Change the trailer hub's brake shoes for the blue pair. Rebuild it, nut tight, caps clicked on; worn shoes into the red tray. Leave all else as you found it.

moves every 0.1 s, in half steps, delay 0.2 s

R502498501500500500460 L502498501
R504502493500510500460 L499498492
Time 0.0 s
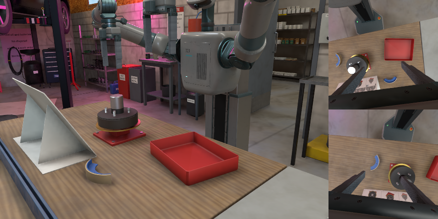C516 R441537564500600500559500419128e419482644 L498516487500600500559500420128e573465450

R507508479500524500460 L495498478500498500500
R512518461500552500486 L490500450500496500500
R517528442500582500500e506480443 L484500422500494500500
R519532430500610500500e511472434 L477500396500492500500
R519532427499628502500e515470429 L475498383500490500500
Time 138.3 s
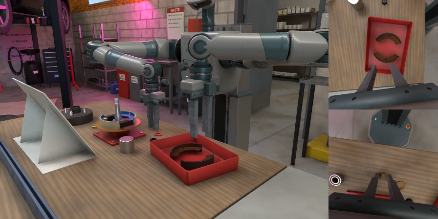C516 R488606542500600500564500423031e421520590 L528576445500600500574500567047e613511435

hold
hold
hold
R500488503
R500476503
R500456503
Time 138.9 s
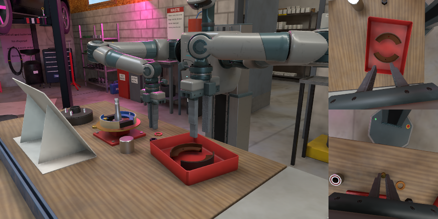C516 R488606542500600500564500423016e421519590 L528576445500600500574500567047e613511435

R497440500
R480418496
R459402490
R436396483
R421402479
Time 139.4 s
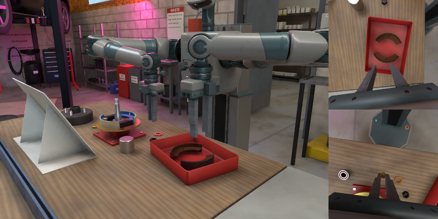C516 R486594542500600500564500423016e420513592 L528576445500600500574500567047e613511435

R407434475e488464552
R401468472
R410498474
R430508481
R458508491
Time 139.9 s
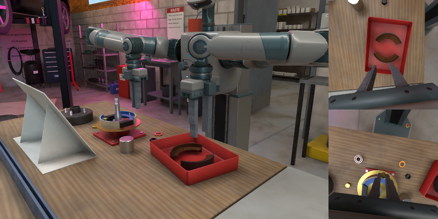C516 R468579536501600500564500423016e418502603 L528576445500600500574500567047e613511435

hold
hold
hold
hold
R500506503
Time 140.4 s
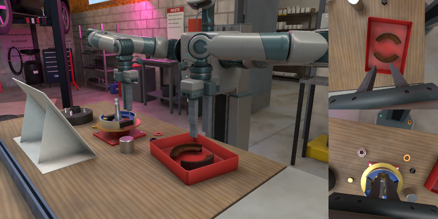C516 R461580534500600500564500423016e416504606 L528576445500600500574500567047e613511435

R502514501
R502522501
R502524501500498500500
R500524503
R500522503
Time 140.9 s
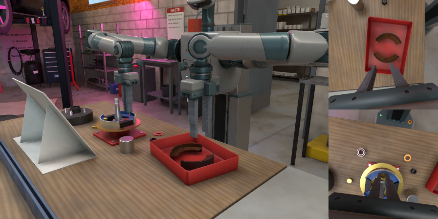C516 R461583534500600500564500423016e416506605 L528576445500600500574500567047e613511435

R500522503
R500518503
R500518503
hold
hold
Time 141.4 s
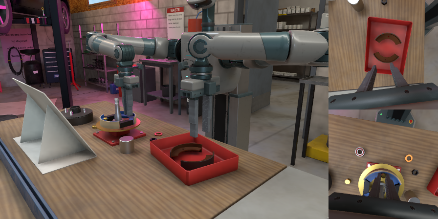C516 R461586534500600500564500424016e416508605 L528576445500600500574500567047e613511435

R500508503
R500502503
R500496503
R500494503
R500492503
hold
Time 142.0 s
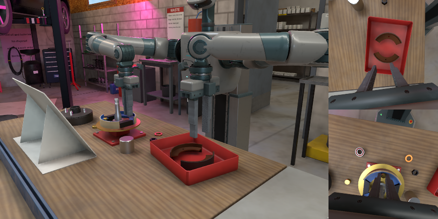C516 R461586534500600500564500424016e416509605 L528576445500600500574500567047e613511435

hold
R500492503500500500515
hold
hold
hold
R500492503
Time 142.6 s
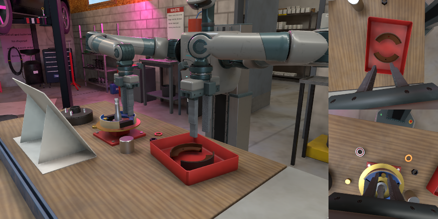C516 R461585534500600500564500424031e416508605 L528576445500600500574500567047e613511435

R500476503
R492458509e501472511
R475448521
R448450537
R421460554
R401478569
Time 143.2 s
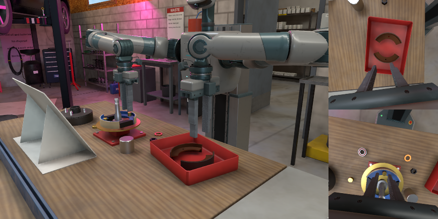C516 R459580535500600500564500424031e416504607 L528576445500600500574500567047e613511435

R392496574
R389510577e488516605
R391516576
R391516576
R388516576
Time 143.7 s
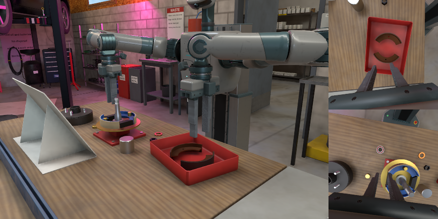C516 R439576548500600500564500424031e412505629 L528576445500600500574500567047e613511435

R388516576
R388518576e506518575
R389518577
R389516577
R392516574
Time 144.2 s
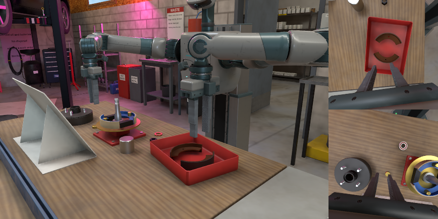C516 R415580563501600500564499424031e412510649 L528576445500600500574500567047e613511435

R396516572
R409516562
R431514549
R457508530
R479502516
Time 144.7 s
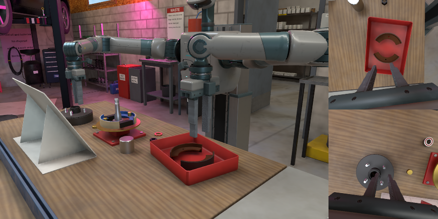C516 R391584579501600500564499424031e414513661 L528576445500600500574500567047e613511435

hold
hold
hold
hold
hold
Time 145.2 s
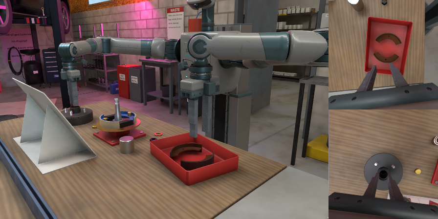C516 R385585583500600500564500424031e414515663 L528576445500600500574500567047e613511435

R503498500
hold
R503498500
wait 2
R502498501500500500540
R502498501500500500540
R502498501500500500523
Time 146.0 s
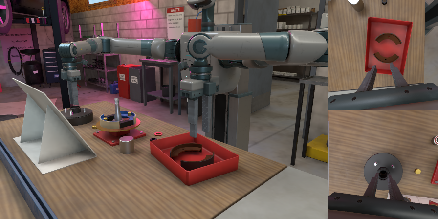C516 R386585582500600500564500424031e414514663 L528576445500600500574500567047e613511435

hold
hold
hold
R502506501
R502518501e498502493
R502534501
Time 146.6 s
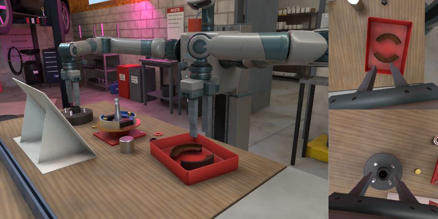C516 R386585582500600500564500424075e414514663 L528576445500600500574500567047e613511435

R502544501
R502544501
R502536501
R502522501
hold
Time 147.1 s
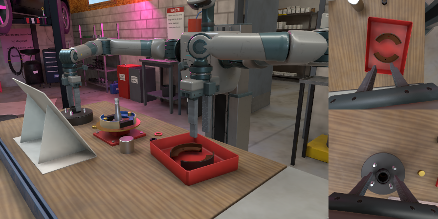C516 R386593582500600500564500424075e414517662 L528576445500600500574500567047e613511435

hold
hold
R502498501500500500460
R502498501500500500460
R502498501500500500460
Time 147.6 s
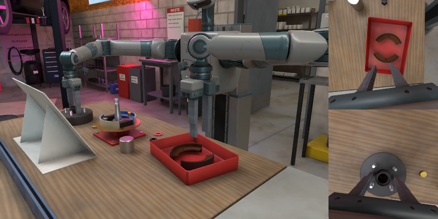C516 R386595582500600500564500424074e414518662 L528576445500600500574500567047e613511435

R503498500500500500490
R503498500500500500490
R502492501500500500490
R502486501
R502480501
R502474501
R503468500
R505462497
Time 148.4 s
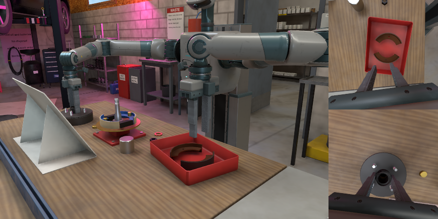C516 R386595582500600500564500423054e414518662 L528576445500600500574500567047e613511435

R510458491
R517458486
R525440479
R534432471
R546422460
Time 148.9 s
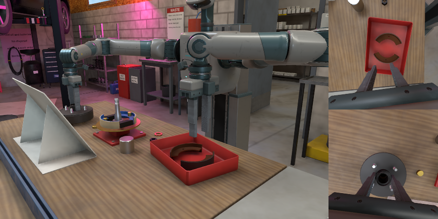C516 R387591581500600501564500423054e414517662 L528576445500600500574500567047e613511435

R558422452e495466465
R564416444e495464456
R567410441e495458449
R571408439e496456445
R571408439e499452442
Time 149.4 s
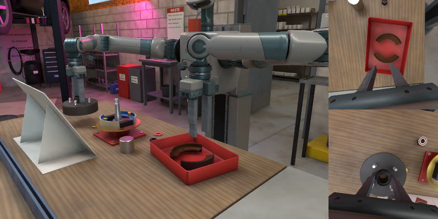C516 R397577572500600501564500423054e413511657 L528576445500600500574500567047e613511435

R571408439e500454440
R571408439e503450437
R570408441e505450434
R570410441e510444435
R569410442e511450434
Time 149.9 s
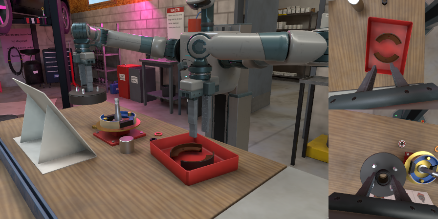C516 R412561559500600501564500423054e413502645 L528576445500600500574500567047e613511435

R567412444e514450433
R565424447e514458436
R563440449e515462437
R567460444e515470435
R574474436e517474426
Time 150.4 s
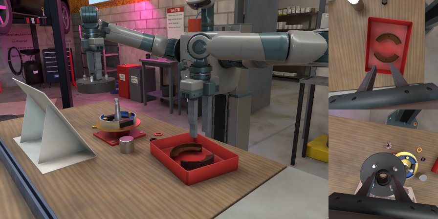C516 R426546546500600501564500423054e415491631 L528576445500600500574500567047e613511435

R579486433e518480419
R582492433e519486417
R573496441e520488426
R562498450e518494434
R545496465e515496450
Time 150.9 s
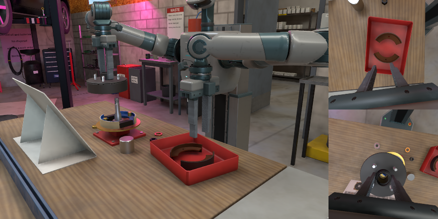C516 R442545532500600501564500423054e419486615 L528576445500600500574500567047e613511435

R533492476e511498465
R517488488e508498478
Re505496491
R503484503
hold
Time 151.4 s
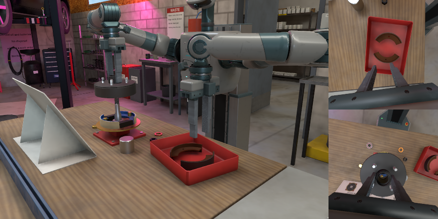C516 R450547525500600501564500423054e422486605 L528576445500600500574500567047e613511435

hold
hold
hold
R502482507
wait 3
R502484504
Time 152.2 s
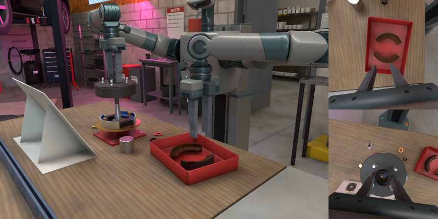C516 R451547525500600501564500423054e422486605 L528576445500600500574500567047e613511435

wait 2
R502490504
R502498504e498506499
R502506504e496510499
R502510504500502500500e496512499
R502512504e496512499
R503516505e496514499
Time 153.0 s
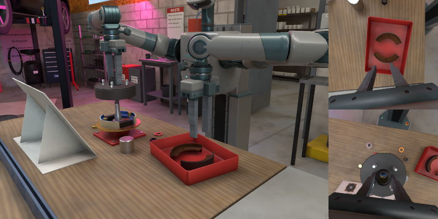C516 R450549525500600500564500423054e421487605 L528576445500600500574500567047e613511435

R502524504e495518496
R502532504e494522495
R502542504e492528494
R503548503e492530494
R502550504e494532492
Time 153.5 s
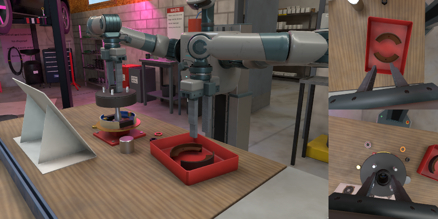C516 R451558525500600500564500423054e420491605 L528576445500600500574500567047e613511435

R502548504e494530495
R502540504e495528493
R502530504e495524496
R502520504e498518493
R502512504e498512496
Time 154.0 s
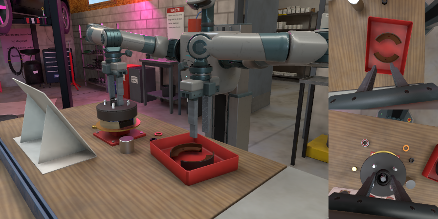C516 R450572525500600500564500423054e418499604 L528576445500600500574500567047e613511435

R502508504e499512494
R502506504e500506497
R502506504e500506497
R503502503e500504497
R502496504e501504496
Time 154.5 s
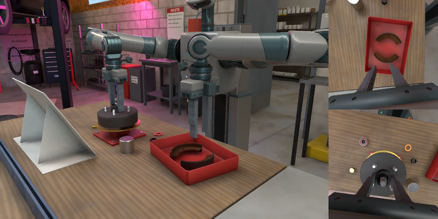C516 R451578525500600501564500423054e417503603 L528576445500600500574500567047e613511435

Re501502496
Re501502496
Re501500496
Re502500494
Re502500494
